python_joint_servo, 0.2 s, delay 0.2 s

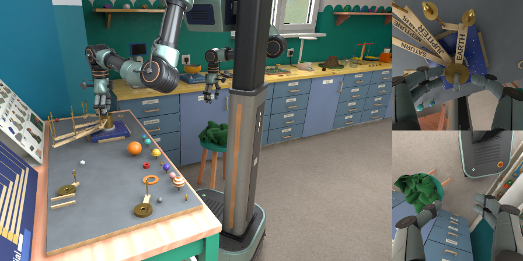R joints -46 4 130 1 -84 -80, 174 -254 46, 0 -3 -100, 13 99 -3, 60, tips 0 -39 146, 12 38 146, -12 38 146. L joints -9 26 113 27 -102 130, 369 336 103, 0 0 -100, 50 -87 0, 46, tips 0 31 130, 12 -31 130, -12 -33 131. Torso joints 797. Base. Camera -461 1078 477, 45 -81 -39, -87 -49 1
right.servo_j([-0.796, 0.063, 2.268, 0.009, -1.470, -1.400])
right.gripper.move(0.060)
right.move_thumb(0.000, -0.039, 0.146)
right.move_index(0.012, 0.038, 0.146)
right.move_middle(-0.012, 0.038, 0.146)
left.servo_j([-0.149, 0.457, 1.972, 0.465, -1.779, 2.271])
left.gripper.move(0.046)
left.move_thumb(0.000, 0.031, 0.130)
left.move_index(0.012, -0.031, 0.130)
left.move_middle(-0.012, -0.033, 0.131)
torso.move(0.797)
base.move(0.000, 0.000, 0.000)

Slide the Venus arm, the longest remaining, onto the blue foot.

right.servo_j([-0.796, 0.061, 2.269, 0.008, -1.470, -1.400])
left.servo_j([-0.115, 0.728, 2.069, 0.751, -1.823, 2.537])
left.gripper.move(0.050)
left.move_thumb(0.000, 0.035, 0.132)
left.move_index(0.012, -0.033, 0.132)
left.move_middle(-0.012, -0.033, 0.133)
